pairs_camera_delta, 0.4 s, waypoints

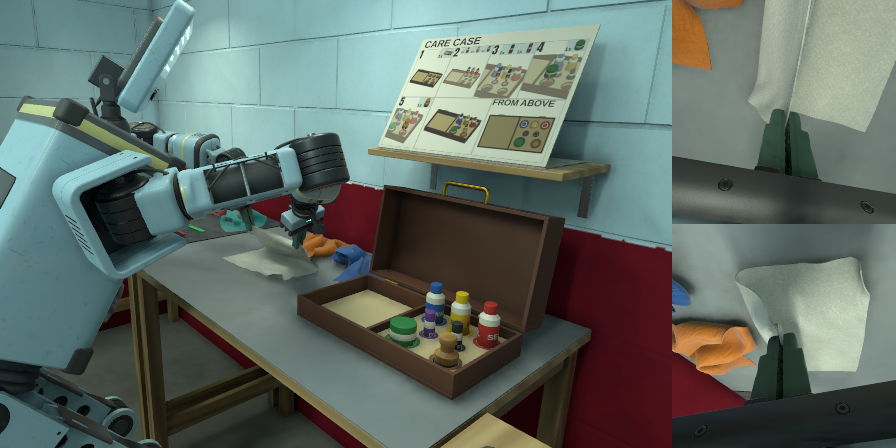R -105 53 1324, -18 71 68, -74 36 -58, 2. L -264 7 1489, 21 92 33, -73 37 -58, 2. Base. Camera 477, 3 -97 -25

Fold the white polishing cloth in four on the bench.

R: position x=-15 y=+26 z=-12 rotation rx=+4.4 ry=+1.0 rz=-3.7 grip=-2 | L: position x=-17 y=+23 z=-11 rotation rx=+4.2 ry=+1.0 rz=-4.7 grip=-2 | base forward=+0 left=+0 turn_left=+0.0
